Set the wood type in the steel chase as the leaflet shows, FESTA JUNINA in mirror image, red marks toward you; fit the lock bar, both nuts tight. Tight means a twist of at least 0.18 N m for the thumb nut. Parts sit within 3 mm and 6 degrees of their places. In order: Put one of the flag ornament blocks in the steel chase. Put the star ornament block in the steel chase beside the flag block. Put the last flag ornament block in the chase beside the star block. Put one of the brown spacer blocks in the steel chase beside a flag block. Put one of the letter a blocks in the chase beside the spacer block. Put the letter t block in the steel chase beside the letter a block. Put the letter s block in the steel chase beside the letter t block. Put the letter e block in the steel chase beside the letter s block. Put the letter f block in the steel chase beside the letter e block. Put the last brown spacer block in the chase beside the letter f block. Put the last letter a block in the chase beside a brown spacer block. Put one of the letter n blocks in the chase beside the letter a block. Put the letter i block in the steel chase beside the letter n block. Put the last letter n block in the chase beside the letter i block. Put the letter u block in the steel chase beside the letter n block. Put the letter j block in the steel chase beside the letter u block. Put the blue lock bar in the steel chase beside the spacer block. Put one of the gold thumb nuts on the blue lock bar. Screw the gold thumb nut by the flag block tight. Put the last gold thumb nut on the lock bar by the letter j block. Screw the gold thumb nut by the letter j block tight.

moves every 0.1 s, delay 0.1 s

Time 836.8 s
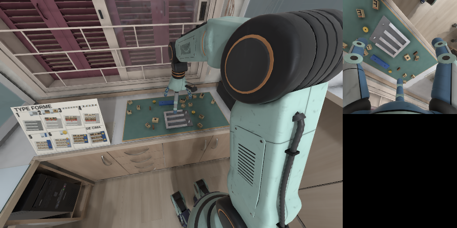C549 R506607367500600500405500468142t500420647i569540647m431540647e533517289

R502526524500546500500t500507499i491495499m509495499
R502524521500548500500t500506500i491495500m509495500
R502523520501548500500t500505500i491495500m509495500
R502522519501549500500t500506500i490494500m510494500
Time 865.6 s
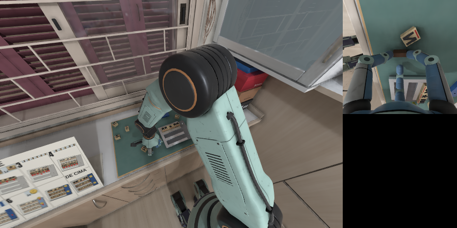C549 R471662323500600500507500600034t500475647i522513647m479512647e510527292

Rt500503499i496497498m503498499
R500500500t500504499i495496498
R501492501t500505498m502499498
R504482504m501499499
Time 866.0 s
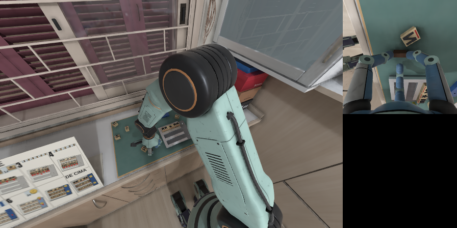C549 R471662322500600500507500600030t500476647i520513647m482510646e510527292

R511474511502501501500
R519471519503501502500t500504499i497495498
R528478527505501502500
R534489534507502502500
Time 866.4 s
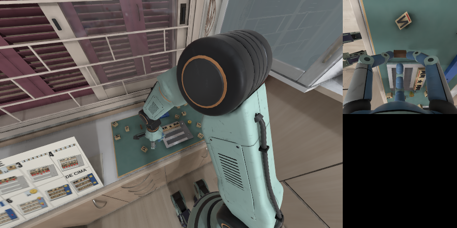C549 R477650329497600503508497600029t500476646i520513647m483509645e517522288

R533501534506502502500
R528511528505501502500
R519516519
R511517511
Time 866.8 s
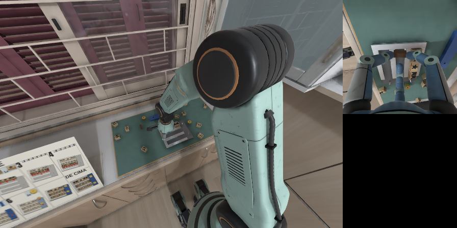C549 R490652342494599511511489599029t500476647i520513646m483509645e524520290

R505511505
R502504501501500500500
hold
R500500500
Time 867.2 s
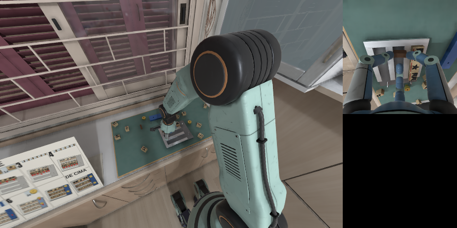C549 R492656344494599512511489599029t500476647i520513646m483509645e523523294

hold
R499503500500499499500
R499505499501498498500
R499505498501498498500i498494499
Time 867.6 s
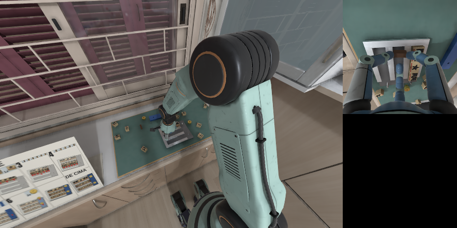C549 R492657344495599512510488599029t500476647i520513646m483509645e523523294

R500503497500499499500
R500503500495500497500
R499504503490500496500
R497505503491500496500i495498498m501500500
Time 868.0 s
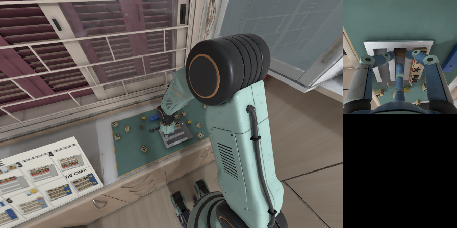C549 R492658344499600508508492599026t500479646i520510646m483509645e521524295

R497505501494500497500
R497504500497500499500
R497503500
hold
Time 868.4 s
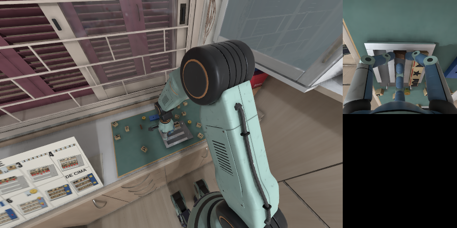C549 R491659345502600500508500600025t500479645i518512646m484509645e519528299

R499503500
hold
hold
R501499500
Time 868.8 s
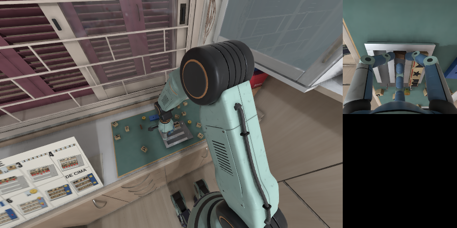C549 R491659344502600500508500600024t500479645i517512646m484509645e519528299

R501495501500500500500
R500492502498497500500
R499491502496493500500
R500495502495491500500
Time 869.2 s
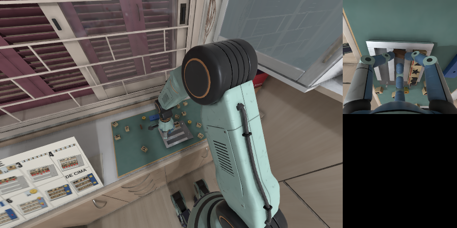C549 R491657345502600498504502600024t500478646i517511645m484509645e520527299

R500499503495492500500
R500500502496495500500
hold
hold
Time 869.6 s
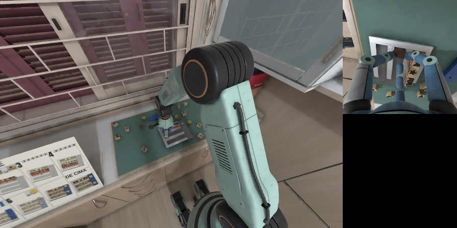C549 R491656345502600492494508599024t500478646i517511645m484509645e520528300

R498490497500502500500
R494480493500506501500
R486478484500522502500
R479483476499539503500
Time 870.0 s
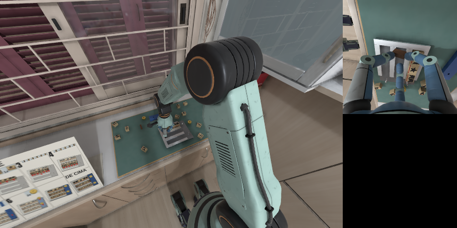C549 R489650343500600492503508600024t500478646i517511645m484509645e521526298

R477490474497548504500
R479496475496551505500
R480501477496551506500
R481505477496550506500
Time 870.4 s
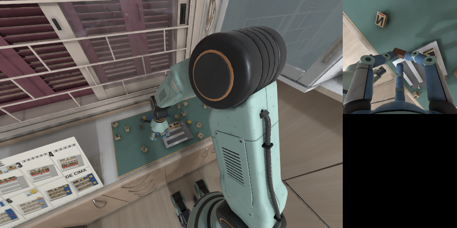C549 R479647332488599492567514573024t500478646i516511645m484509645e522521290

R481512477496549507500
R482519478496546507500
R486522483496533505500
R490520488498518503500
